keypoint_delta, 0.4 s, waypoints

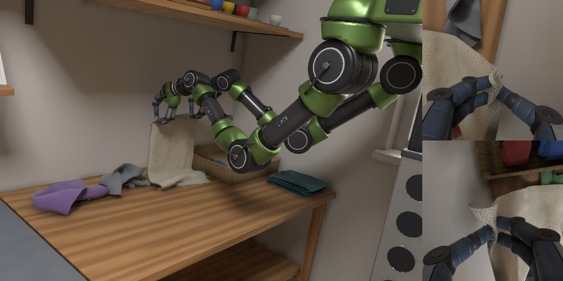R -40 274 1562, -34 89 30, 62 45 -64, 1, tips 0 -8 142, 12 11 145, -12 10 145. L -162 285 1417, -34 89 31, -72 -46 52, 1, tips 0 9 143, 12 -8 144, -12 -10 144. Base. Camera 533, 3 23 97, 99 -13 0

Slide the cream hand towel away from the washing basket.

R500500500503502497497498503t500514493i500488495m500489495 L500500500504501498497497503t500485493i500510495m500511496 B500500500
